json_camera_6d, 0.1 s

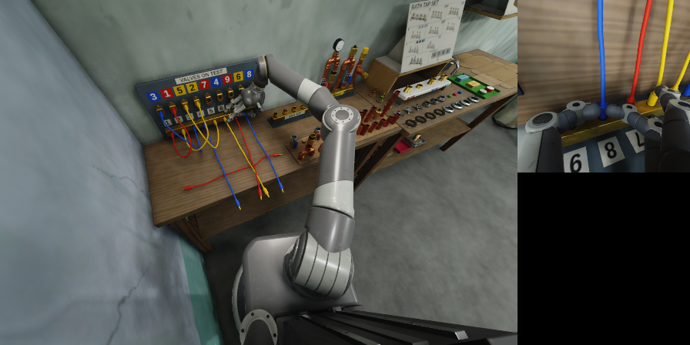R -73 -299 965, -38 44 81, -88 11 -47, 6, tips 0 -17 157, 30 95 176, 0 13 161, -30 95 177. Base. Camera 692, 0 -56 -83
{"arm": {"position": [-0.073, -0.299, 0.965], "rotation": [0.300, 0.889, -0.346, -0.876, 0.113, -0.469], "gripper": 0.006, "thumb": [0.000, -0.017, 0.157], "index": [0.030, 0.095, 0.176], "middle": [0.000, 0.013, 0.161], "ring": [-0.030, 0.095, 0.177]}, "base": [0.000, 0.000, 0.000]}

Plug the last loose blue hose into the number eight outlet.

{"arm": {"position": [-0.077, -0.308, 0.969], "rotation": [0.280, 0.910, -0.305, -0.876, 0.112, -0.468], "gripper": 0.000, "thumb": [0.000, -0.005, 0.150], "index": [0.030, 0.094, 0.177], "middle": [0.000, -0.008, 0.147], "ring": [-0.030, 0.095, 0.176]}, "base": [0.000, 0.000, 0.000]}
